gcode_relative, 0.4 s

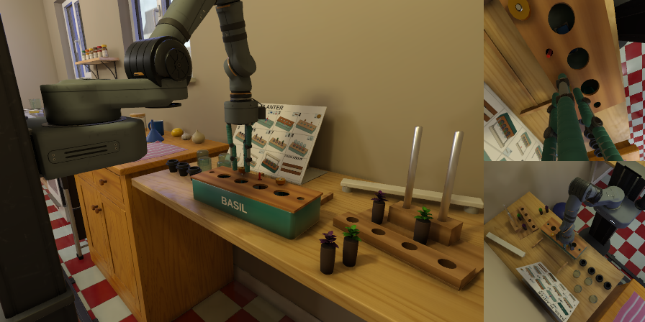R 470 -37 110, 0 0 -100, -94 -34 0, 34. Base. Camera -111 -639 370, 66 69 -28, 72 -70 -2

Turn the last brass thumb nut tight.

G91 G1 X-0.4 Y-0.1 Z-0.1 A-0.2 B0.0 C45.9 S33.7
